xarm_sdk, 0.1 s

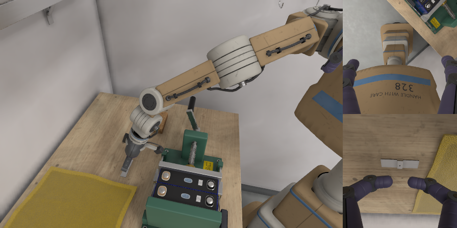R 527 -454 948, 22 -24 -95, 72 69 -1, 21, tips 0 -18 130, 0 19 130. L 279 -56 1412, 0 0 -100, 0 -100 0, 126, tips 0 75 146, 0 -74 147. Camera 657 -19 1574, -42 -60 -68, -84 55 3
right.set_servo_cartesian([527.3, -453.9, 948.5, -179.7, 19.0, 134.1])
right.set_gripper_position(139)
right.move_thumb(0.0, -18.4, 129.6)
right.move_index(0.0, 18.9, 130.0)
left.set_servo_cartesian([278.9, -56.3, 1411.6, -179.9, 0.1, 0.0])
left.set_gripper_position(850)
left.move_thumb(0.0, 74.6, 146.0)
left.move_index(0.0, -74.1, 146.5)

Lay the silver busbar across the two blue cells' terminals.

right.set_servo_cartesian([533.2, -459.8, 929.2, -179.8, 19.0, 134.1])
right.set_gripper_position(89)
right.move_thumb(0.0, -14.4, 127.6)
right.move_index(0.0, 12.8, 127.0)
left.set_servo_cartesian([279.0, -56.8, 1411.6, -179.9, 0.1, 0.0])
